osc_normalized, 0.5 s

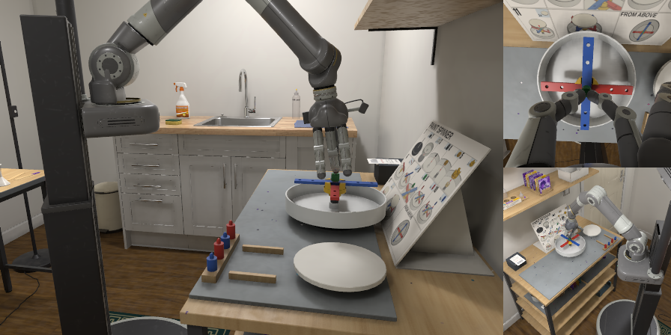R 588 -342 166, 15 -8 -98, -55 -84 -2, 1, tips 0 -15 176, 30 124 158, 0 10 178, -30 124 157. Base. Camera 33 -1181 416, 34 91 -25, 93 -36 -2

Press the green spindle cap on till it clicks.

[0.000, 0.002, -0.045, 0.000, 0.000, 0.000, 1.00, 0.000, 0.029, -0.007, 0.000, -0.022, 0.019, 0.000, -0.045, -0.016, 0.000, -0.026, 0.023, 0.000, 0.000, 0.000]
